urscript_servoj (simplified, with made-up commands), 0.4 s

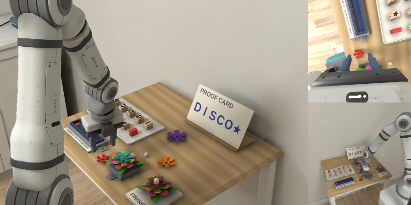R joints -31 15 135 25 22 -67, 379 230 62, 6 22 -97, 97 -26 0, 51. Torso joints 414. Base. Camera -207 -665 810, 58 65 -50, 73 -68 -4
servoj([-0.5354, 0.2547, 2.3649, 0.4324, 0.3861, -1.1630])
rq_move(136)
set_torso([0.414])
set_base([0.000, 0.000, 0.0000])

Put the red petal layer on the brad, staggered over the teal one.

servoj([-0.5572, 0.2831, 2.3563, 0.4481, 0.3694, -1.2057])
